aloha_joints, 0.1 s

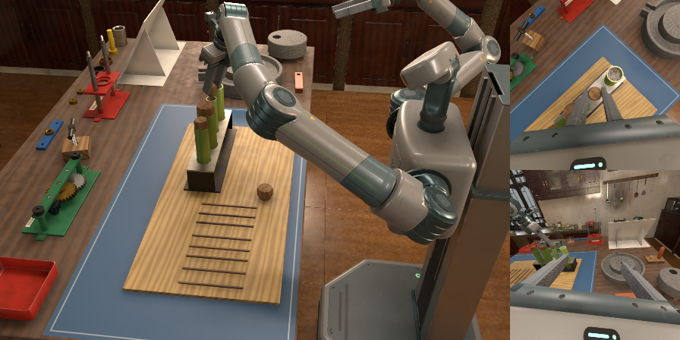R joints 85 131 -37 124 -52 55 13, 310 -539 356, 94 14 -31, 6 -97 -25, 128. L joints 120 -4 -87 61 -77 86 34, 664 -167 247, 31 -21 -93, -56 -83 0, 30. Torso joints 439. Base. Camera 335 1169 996, 12 -78 -61, -99 -14 0
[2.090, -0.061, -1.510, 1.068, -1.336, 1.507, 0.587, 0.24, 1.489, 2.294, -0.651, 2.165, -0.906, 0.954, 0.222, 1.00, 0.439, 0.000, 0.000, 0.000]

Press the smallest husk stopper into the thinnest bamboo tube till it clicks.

[2.083, -0.076, -1.517, 1.042, -1.333, 1.521, 0.570, 0.16, 1.489, 2.293, -0.652, 2.164, -0.906, 0.954, 0.222, 1.00, 0.439, 0.000, 0.000, 0.000]
